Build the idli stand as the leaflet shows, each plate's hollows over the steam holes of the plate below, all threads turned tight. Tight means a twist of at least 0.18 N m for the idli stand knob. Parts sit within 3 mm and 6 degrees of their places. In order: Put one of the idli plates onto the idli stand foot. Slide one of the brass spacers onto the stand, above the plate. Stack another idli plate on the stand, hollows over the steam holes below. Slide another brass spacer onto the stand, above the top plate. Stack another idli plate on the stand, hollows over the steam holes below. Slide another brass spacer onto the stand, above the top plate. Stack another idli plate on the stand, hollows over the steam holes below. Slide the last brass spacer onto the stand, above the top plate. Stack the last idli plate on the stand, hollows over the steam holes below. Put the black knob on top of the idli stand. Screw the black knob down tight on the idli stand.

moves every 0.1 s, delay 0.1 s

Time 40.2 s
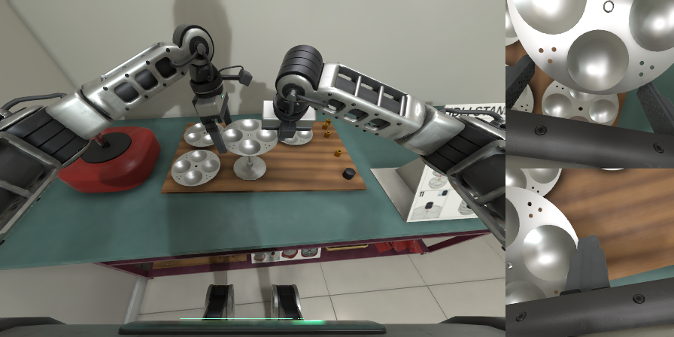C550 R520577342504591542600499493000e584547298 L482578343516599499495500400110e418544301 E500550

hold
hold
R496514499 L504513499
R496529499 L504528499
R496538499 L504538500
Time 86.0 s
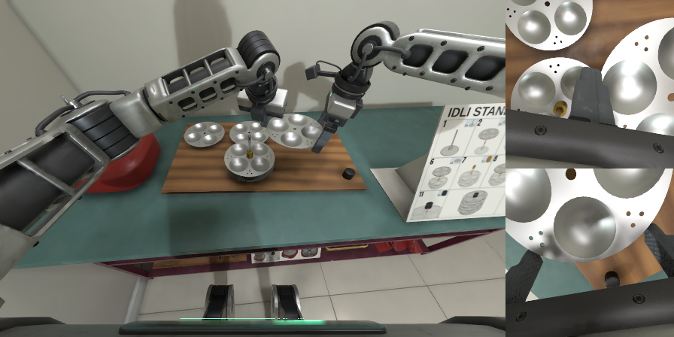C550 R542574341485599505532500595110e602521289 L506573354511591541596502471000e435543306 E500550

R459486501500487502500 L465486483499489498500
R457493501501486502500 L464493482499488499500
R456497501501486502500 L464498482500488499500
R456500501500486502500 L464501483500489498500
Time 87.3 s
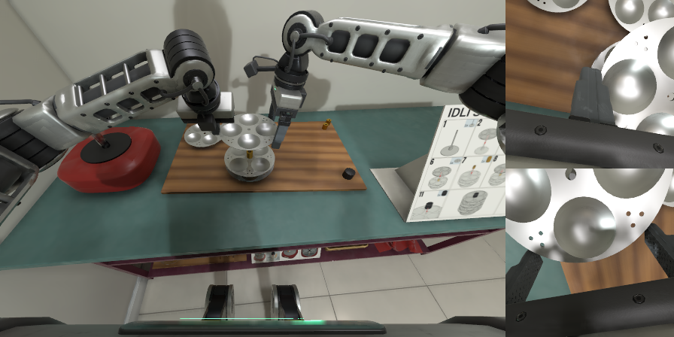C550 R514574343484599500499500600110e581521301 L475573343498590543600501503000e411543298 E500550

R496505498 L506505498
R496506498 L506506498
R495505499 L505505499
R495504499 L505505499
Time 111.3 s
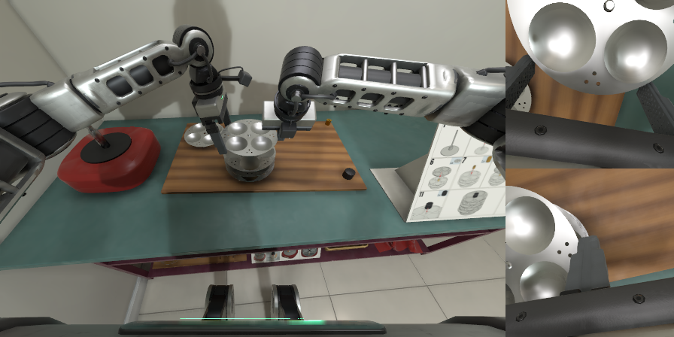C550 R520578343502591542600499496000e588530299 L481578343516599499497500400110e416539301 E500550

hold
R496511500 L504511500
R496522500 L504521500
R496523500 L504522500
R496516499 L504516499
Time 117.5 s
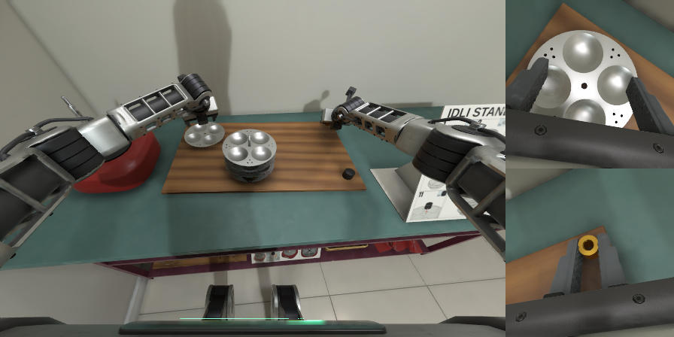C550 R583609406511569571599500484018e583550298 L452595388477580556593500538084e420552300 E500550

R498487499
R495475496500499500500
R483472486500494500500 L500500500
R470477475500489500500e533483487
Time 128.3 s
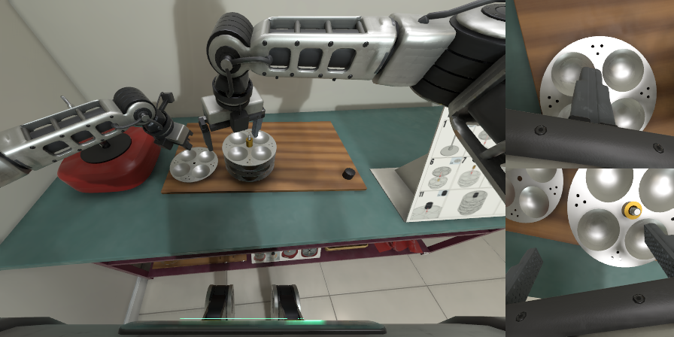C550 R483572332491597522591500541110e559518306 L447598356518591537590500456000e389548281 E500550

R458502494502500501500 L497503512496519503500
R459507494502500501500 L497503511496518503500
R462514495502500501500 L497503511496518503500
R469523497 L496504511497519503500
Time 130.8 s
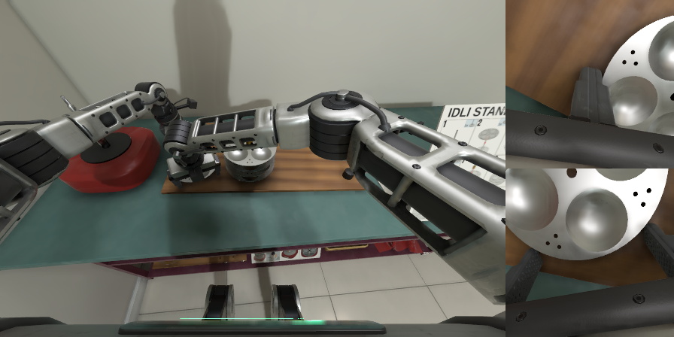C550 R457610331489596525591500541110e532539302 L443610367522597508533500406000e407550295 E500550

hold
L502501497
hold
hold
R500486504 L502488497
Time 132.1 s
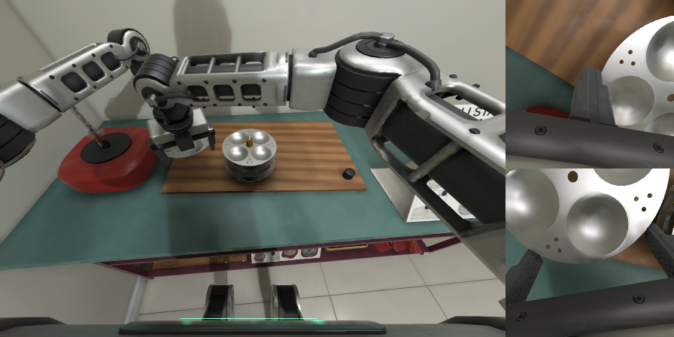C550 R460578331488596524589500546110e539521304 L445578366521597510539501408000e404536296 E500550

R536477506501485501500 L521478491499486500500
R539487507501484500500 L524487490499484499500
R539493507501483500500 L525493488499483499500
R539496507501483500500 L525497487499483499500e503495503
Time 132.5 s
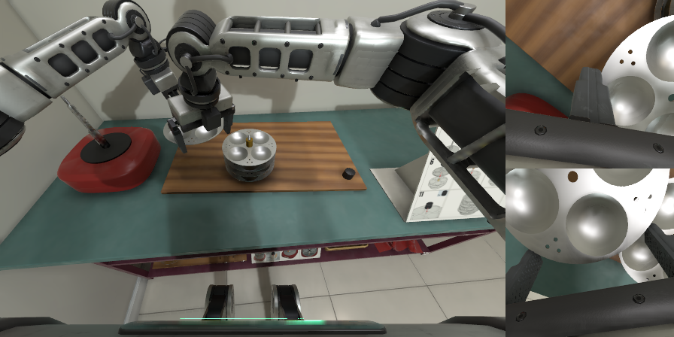C550 R475570333482596520576500565110e558519306 L452570363518597514558501419000e404533296 E500550

R539498508501483501500 L526498487499483499500e504495503
R538499508501483501500 L527499487499483499500e507500504
R537499508501483500500 L528500486499483499500e510501506
R536500508501483500500 L528500485499483499500e510499506
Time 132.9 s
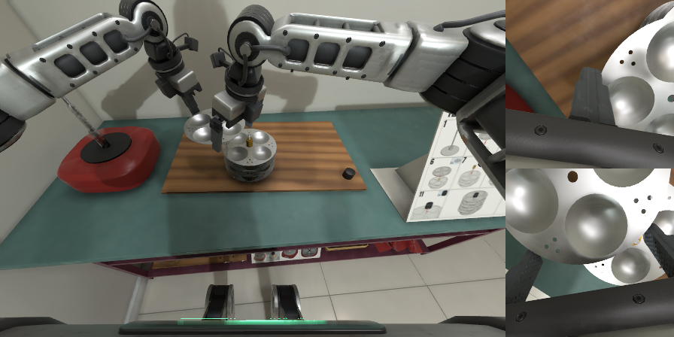C550 R492570335477596515556501583110e574522303 L462570358513597518578501437000e406533298 E500550

R536500508501483500500 L529501485499483499500
R535501508501484501500 L529501485499483499500
R531502508501485501500 L528502486499485499500
R523506506501489500500 L522506488499489499500
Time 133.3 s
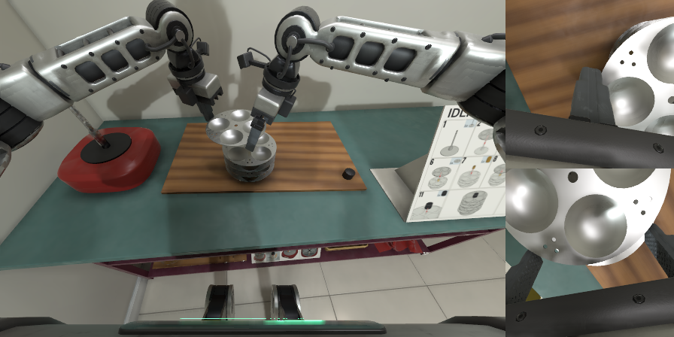C550 R507571337474596509533500595110e586525299 L473571353508597521591501459000e411533300 E500550

R513509504501494500500 L515509492499493499500
R505506503501497501500 L509506495
hold
L504500498500500499500
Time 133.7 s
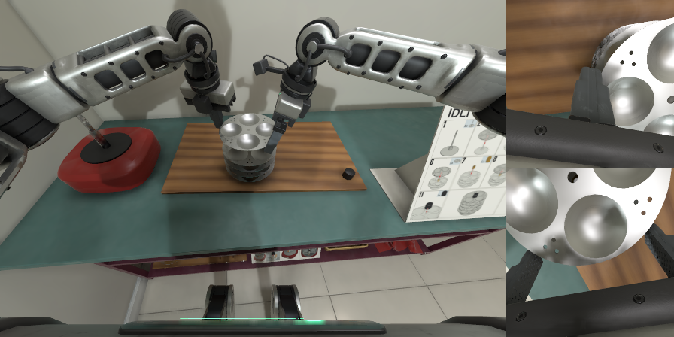C550 R513574339473596506523500597110e589527298 L477573350506597521595501468000e413534301 E500550

hold
hold
R498503502500499500500 L503503497499499499500
R499506503500498500500 L502506496499498499500
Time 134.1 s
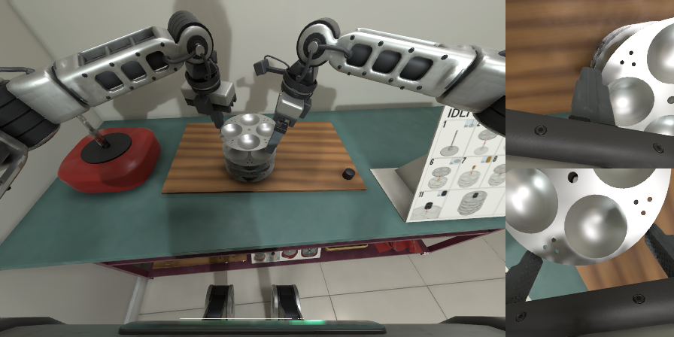C550 R513574339473596506523500597110e589527298 L477574350506597522595501469000e413534301 E500550

R498507503501498501500 L502507497
R498505502501500501500 L503505498500500499500
R498504501 L503504499500500499500
R498503501 L503504499
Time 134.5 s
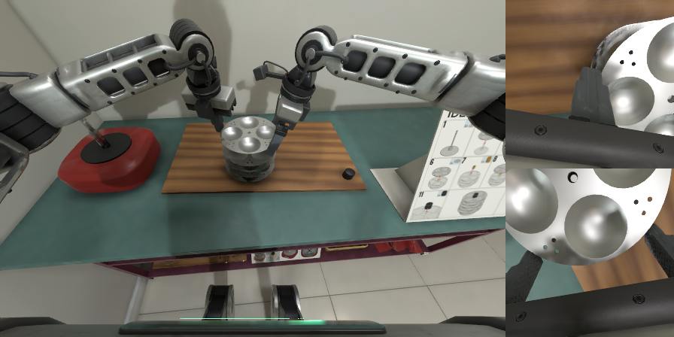C550 R513577339473596505520500598110e589528298 L477577350506597522596501471000e413535301 E500550

R498504501 L503505499
R498504501 L503504498
L503502498
hold
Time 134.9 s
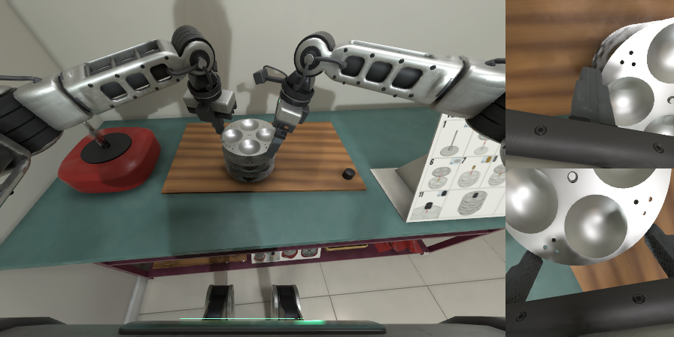C550 R513579339474596505520500598110e589529298 L477578350506597522596501472000e413536301 E500550

R498499501
hold
R498500501 L503501499
R498505501 L503507499
R498510501 L503512498
R500508501 L501509499
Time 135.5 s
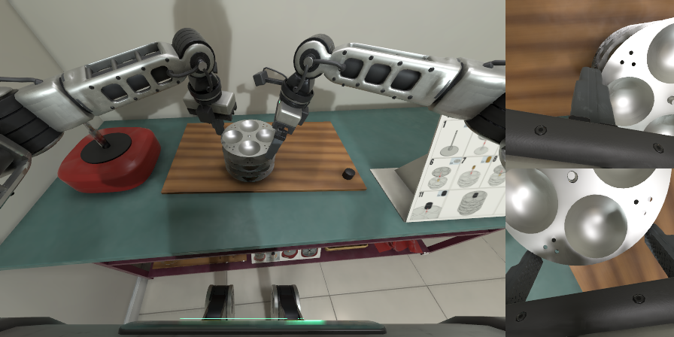C550 R513581339473596505520500598110e589530298 L477581350506597522596501472000e413538300 E500550

R502502500 L499502500
R506500499 L495500501
R508500498 L493500502
R506500499 L495500501
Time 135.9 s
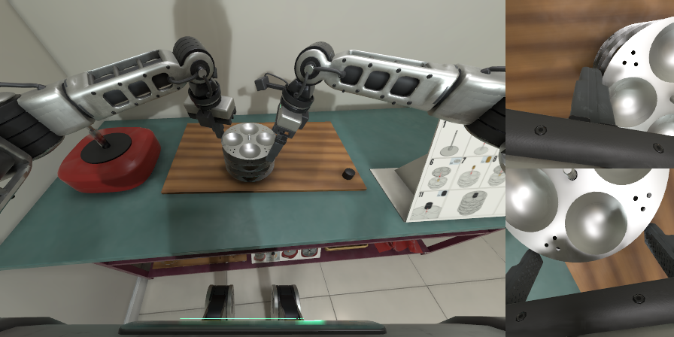C550 R515582339473596506521500598110e591531297 L475582350506597522596500471000e411538300 E500550

hold
R500500500
hold
R501499500 L498498501
R505494499 L492490501500502500500
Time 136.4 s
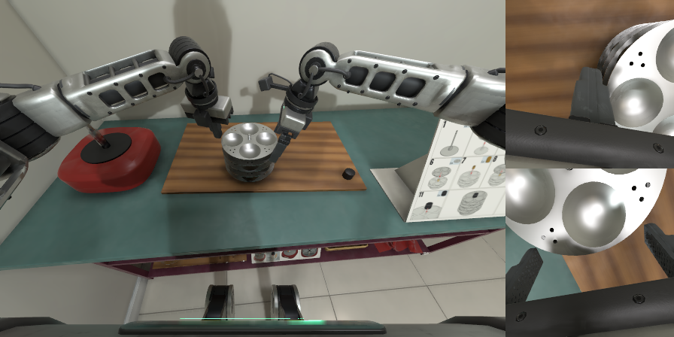C550 R516582339473596506521500598110e591531297 L475582350507597522596500471000e411538299 E500550

R512490498500500500460 L486481502501505500540
R522494497500500498460 L484479500502511499540
R530502497499499496460 L485483498503515499540
R533509497499500496475 L486487497503517499540
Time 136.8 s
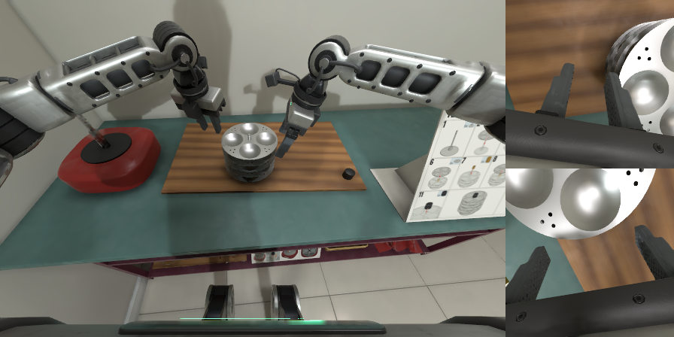C550 R523580338475597506521500598070e597530293 L469575350510597523592500460055e405535296 E500550

R534513497499500496500 L488488497503517498540
R534514497499500495500 L488489497503517498530
R534514497499500495500e516499487 L488492496502517498500
R534514497499500495500 L488495496502517498500
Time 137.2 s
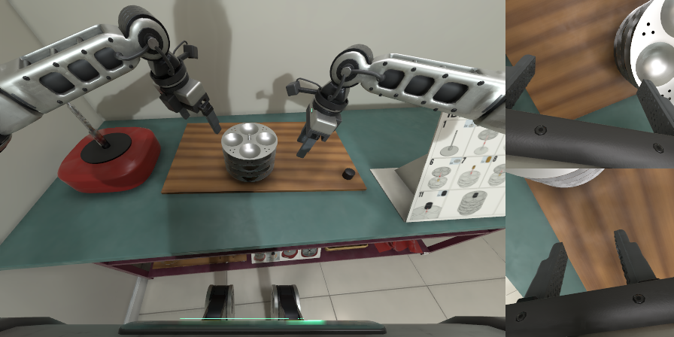C550 R537585337481598504520500598052e604531287 L463570349518595523579500438110e398534292 E500550

R534514497499500495500 L489496496502517498500
R534514497499500495500 L488497496502517498500
R534514497499500495500 L488499496502517498500
R534514497499500496500 L488502496502516498500
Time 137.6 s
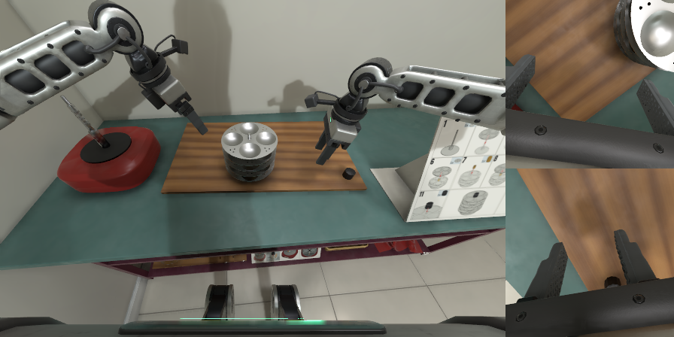C550 R552591335488599503520500598052e610531282 L458568347527594520560500420110e392535287 E500550

R534514497499500496500 L488503496502516497500
R534513497499500495500 L488507495501517497500
R532513497499500495500 L488511495501517497500
R530512498499500496500 L488517496501517497500
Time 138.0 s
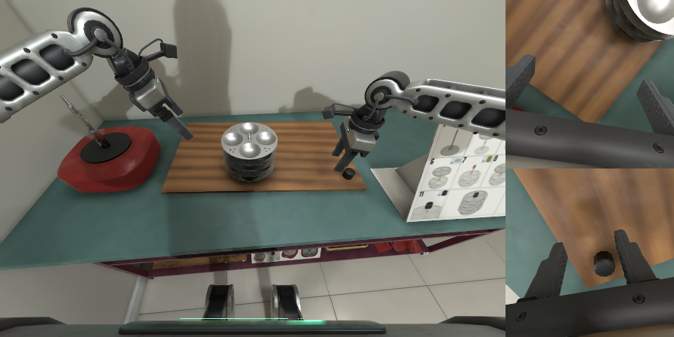C550 R567596334494600501520500598052e615533276 L453570345536592515538500408110e389537283 E500550

R526510498499500496500 L489521496501515497500
R519508498 L491521496500512498500
R513506499500500498500 L494518497500508499500
R507503500 L497511499500504500500
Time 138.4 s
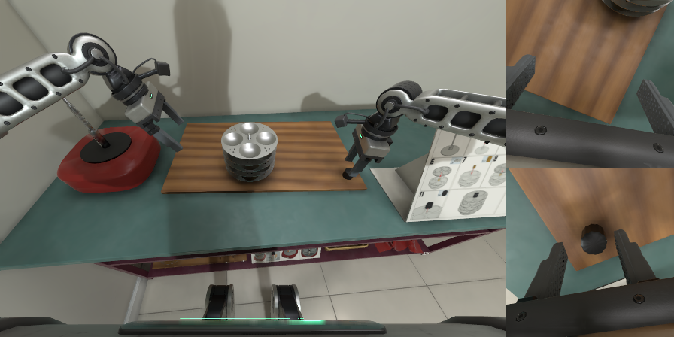C550 R577601332499600500520500598052e617534273 L449578344541591508519500402110e387541280 E500550

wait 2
L500500500500500500500
hold
R499501500
R500508500
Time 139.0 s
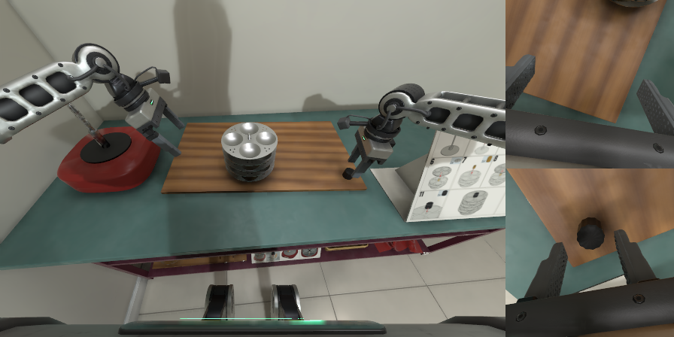C550 R578601333500600500520500598052e617534273 L448580344542591507517500401110e387542280 E500550

R500517501
R500520501
R500518500
R500510500
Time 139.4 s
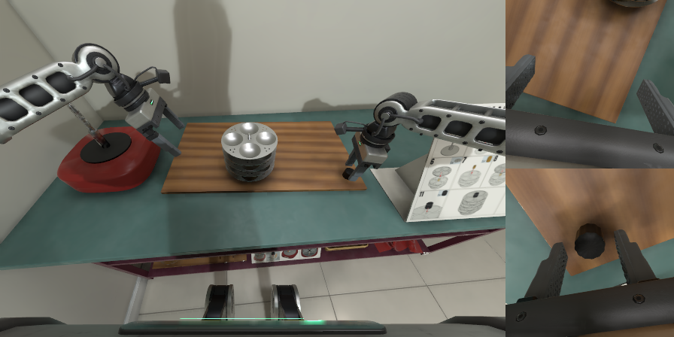C550 R578608333500600500520500598052e616536274 L448580344542591507517500401110e387542280 E500550

hold
hold
R500500500500500500460
R500500500500500500460
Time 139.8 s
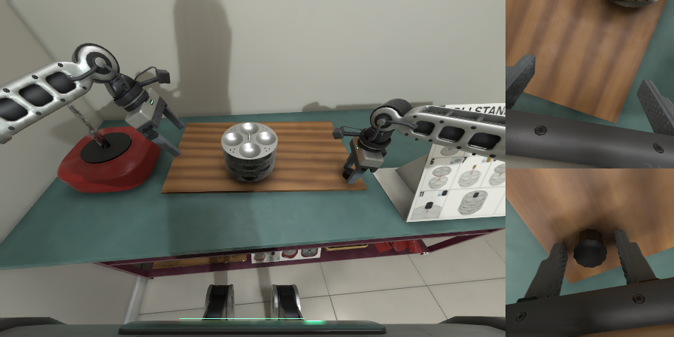C550 R578609333500600500520500598040e616537274 L448580344542591507517500401110e387542280 E500550

R500500500500500500460
hold
R500498500
R499486500e501491500
R496473501
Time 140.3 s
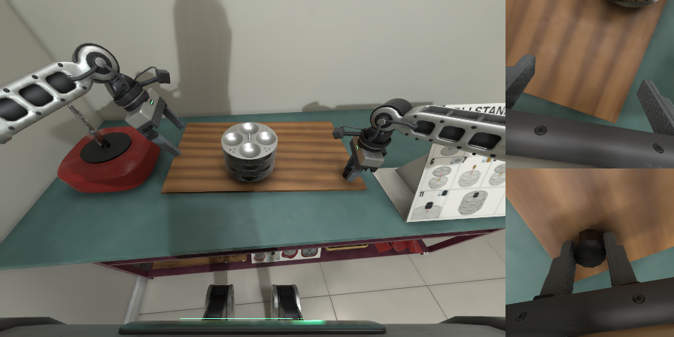C550 R578607333500600500520500598031e616535274 L448580344542591507517500401110e387542280 E500550

R486464501
R475461502
R468460504
R466462504
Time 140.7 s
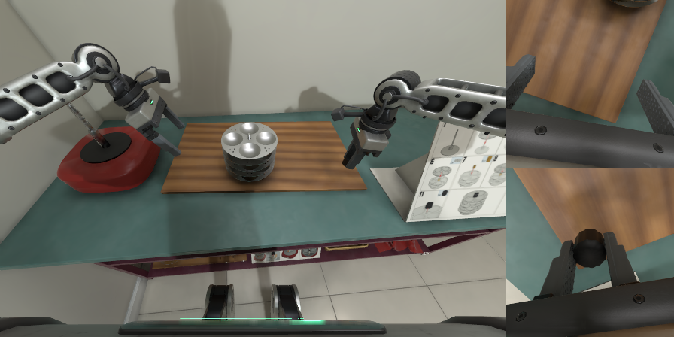C550 R568591334500600500520500598031e614530278 L448580344542591507517500401110e387542280 E500550

R465463504
R463465504
R459469504
R456474505
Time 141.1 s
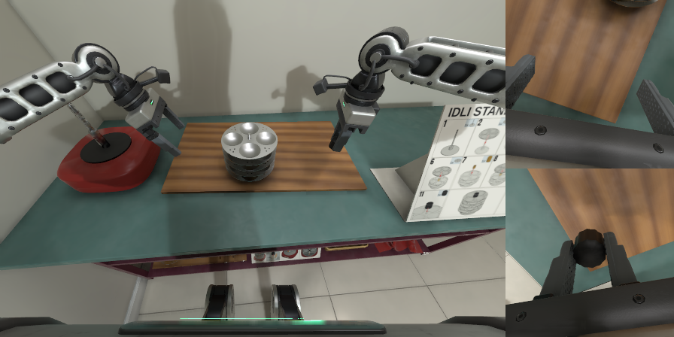C550 R552576336500600500520500598031e605525287 L448580344542591507517500401110e387541280 E500550

R453482505
R451489506e464490524
R449494506
R448498506
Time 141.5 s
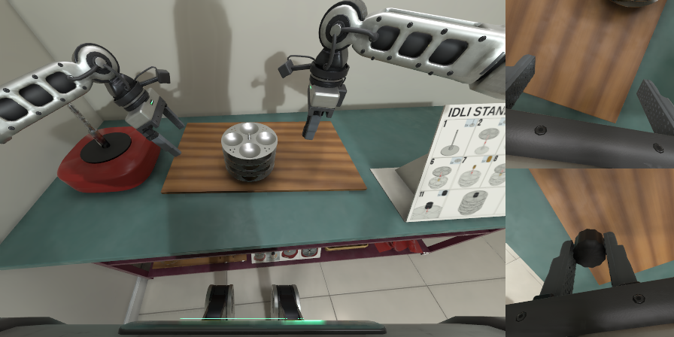C550 R531570338500600500520500598031e590521297 L448580344542591507517500401110e387542280 E500550

R449501505
R449501505
R450501505
R454501505
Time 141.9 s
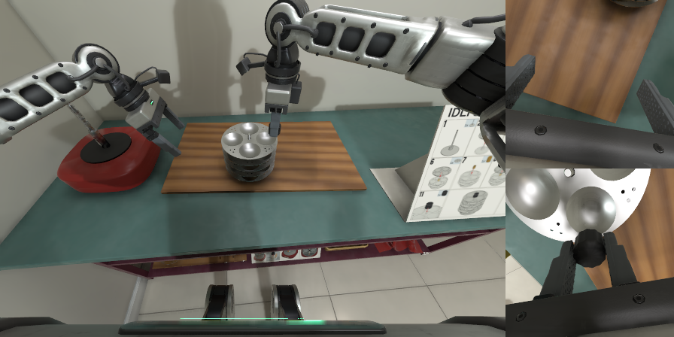C550 R509570341500600500520500598031e571520304 L448580344542591507517500401110e387542280 E500550

R464502504
R475502503
R488501502
hold
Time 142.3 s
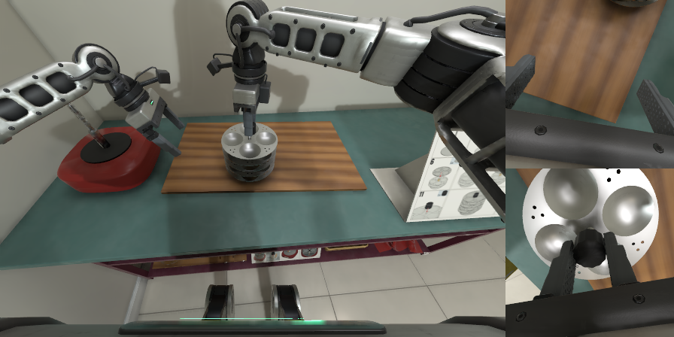C550 R498571342500600500520500598031e560521306 L448580344542591507517500401110e387542280 E500550

hold
hold
R500500500
R500502500
R501504500
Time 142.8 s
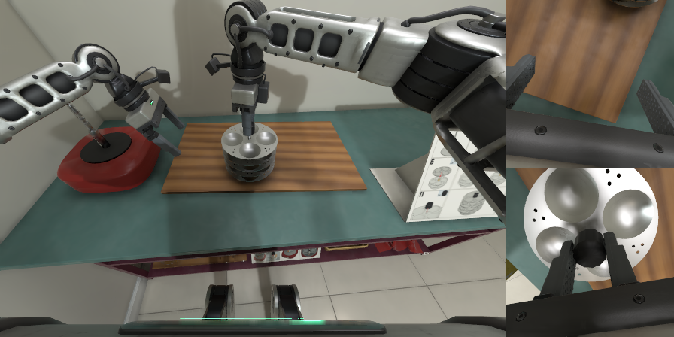C550 R498571342500600500520500598031e560521306 L448580344542591507517500401110e387542280 E500550

R501505500
R501505500
R500505500
R500506500
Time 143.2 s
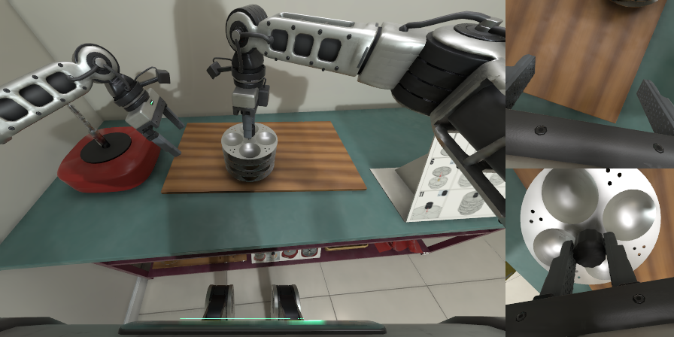C550 R498574342500600500520500598031e560522306 L448580344542591507517500401110e387542280 E500550

R500506500
R500505500
R500505500
R500505500
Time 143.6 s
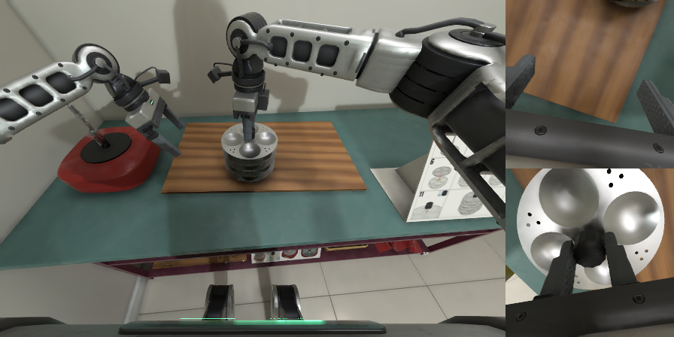C550 R498576343500600500520500598031e560523306 L448580344542591507517500401110e387542280 E500550

hold
hold
hold
R500502500500504500500
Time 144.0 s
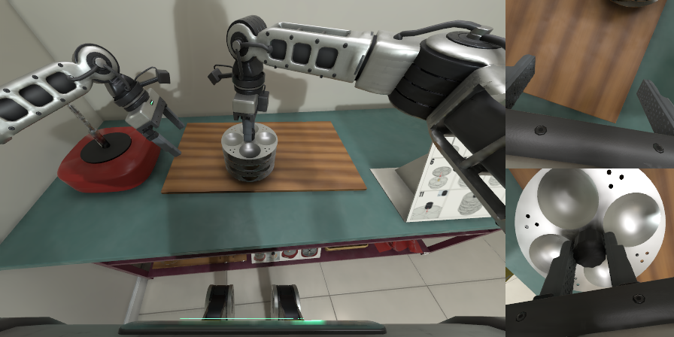C550 R498576343500600500520500598031e560523306 L448580344542591507517500401110e387542280 E500550

R500502500500522500500
R500502500500541500500
R500502500500551500500 L500500500
R501502500500553500500
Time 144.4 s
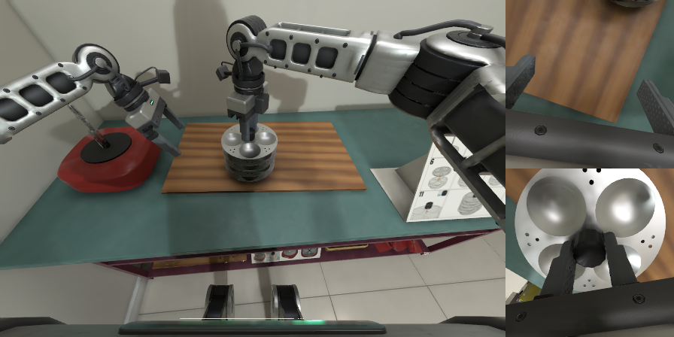C550 R498576343500600500565500576031e560523306 L448580344542591507517500401110e387542280 E500550

R501502500500554500500
R500502500500554500500
R500502500500553500500
R500502500500553500500
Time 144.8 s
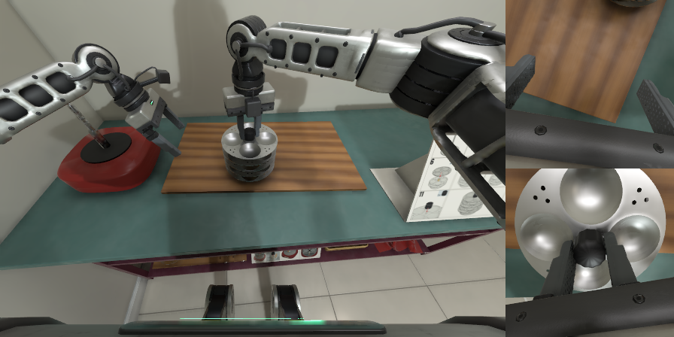C550 R498576343500600500600500508031e560522306 L448580344542591507517500401110e387542280 E500550

R500502500499553500500
R501502500499554500500e501495499
R501502499500554500500
R500502500500553500500
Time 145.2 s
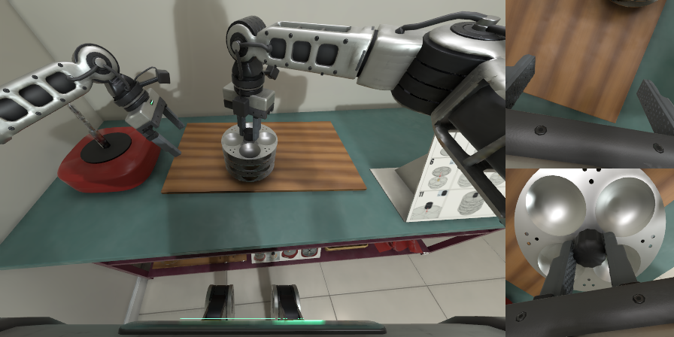C550 R498577343500600500576500435031e560521306 L448580344542591507517500401110e387542280 E500550

R500502500500553500500
R500502500500554500500
R500502500500554500500
R500502500500550500500
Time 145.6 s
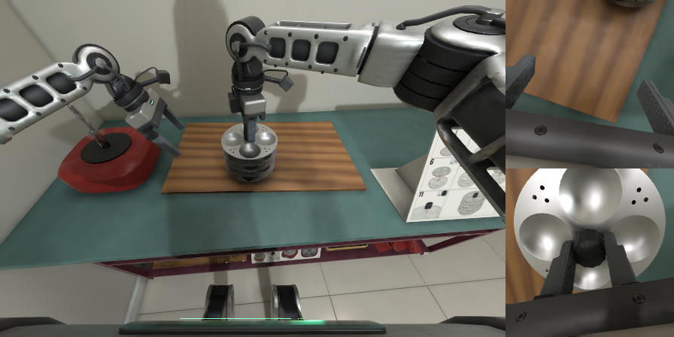C550 R498577343500600500508500400031e560520306 L448580344542591507517500401110e387542280 E500550

R500502500500531501500
R500502499500512501511
hold
R500501500
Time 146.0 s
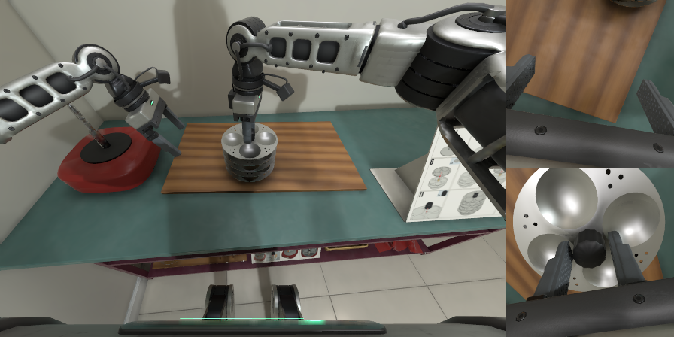C550 R498577342500600500480500402042e560520306 L448580344542591507517500401110e387542280 E500550

R500499500500500500500
R500499500500496500500
R500500500500478500500
R500500500500457500500
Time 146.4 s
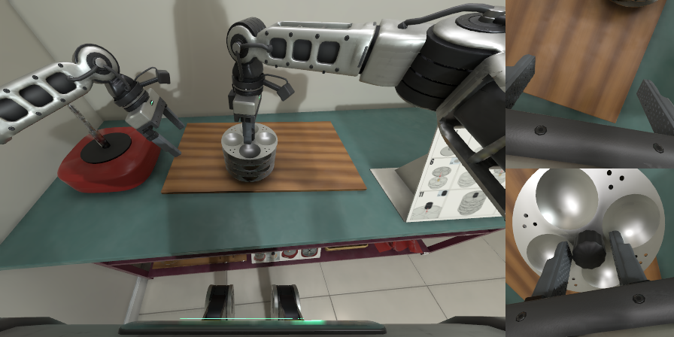C550 R498577342500600500493500400042e560520306 L448580344542591507517500401110e387542280 E500550

R500500500500448500500
R500500500500446500500
R500500500501446500500
R500500501501446500500
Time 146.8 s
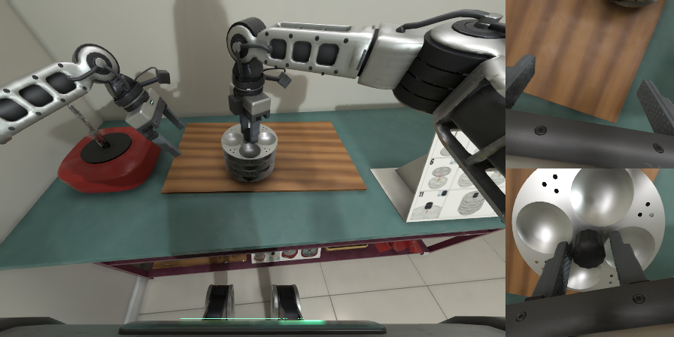C550 R498577342500600500566500425042e560521306 L448580344542591507517500401110e387542280 E500550

R500500500500446500500
R500500500500446500500
R500500500500445500500
R500500500500445500500
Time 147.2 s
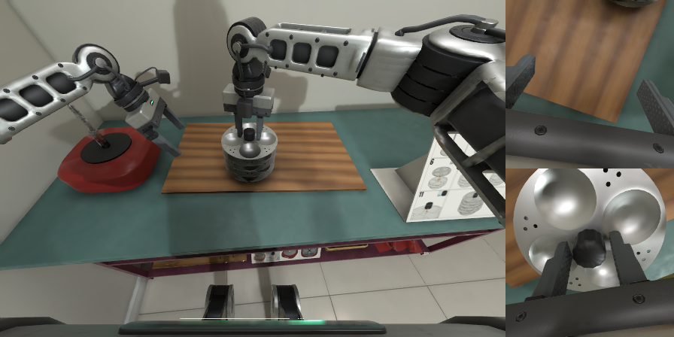C550 R498577342500600500600500496042e560522306 L448580344542591507517500401110e387542280 E500550

R500500500501446500500
R500500500501446500500
R500500500500446500500
R500500500500446500500
